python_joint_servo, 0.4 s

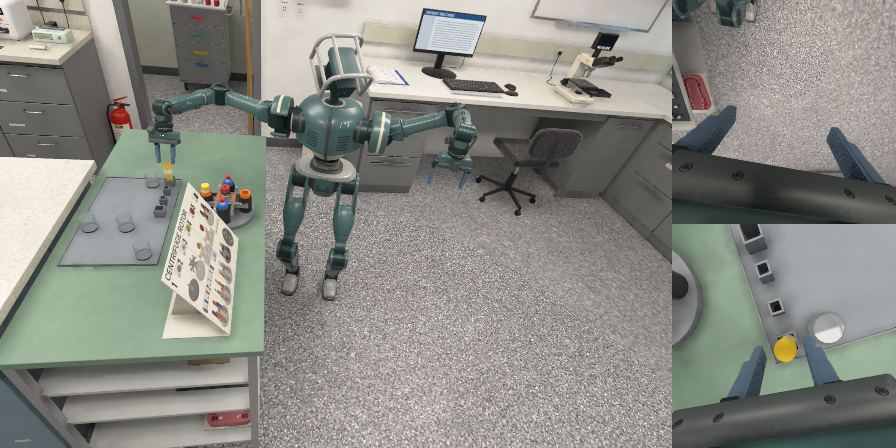R joints 89 115 -85 92 -79 78 -31, 276 -645 129, 34 4 -94, 13 -99 0, 45. L joints 11 115 4 100 117 -100 11, 335 473 284, 0 0 -100, 0 100 0, 110. Torso joints 381. Base. Camera 1545 81 1034, -76 1 -65, -10 99 13
right.servo_j([1.561, 2.001, -1.475, 1.597, -1.386, 1.360, -0.544])
right.gripper.move(0.045)
left.servo_j([0.199, 2.010, 0.062, 1.741, 2.049, -1.749, 0.185])
left.gripper.move(0.110)
torso.move(0.381)
base.move(0.000, 0.000, 0.000)

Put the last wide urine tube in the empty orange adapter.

right.servo_j([1.545, 2.009, -1.547, 1.610, -1.386, 1.274, -0.559])
